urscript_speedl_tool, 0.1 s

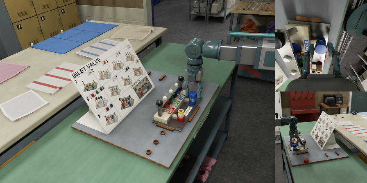R 204 630 923, 0 100 0, 90 0 -44, 43. Camera 709, -5 54 84, 100 9 0

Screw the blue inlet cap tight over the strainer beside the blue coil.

speedl(in_tool([0.000, 0.000, 0.000, 0.01, 0.00, -2.23]), a=5)
rq_move(142)
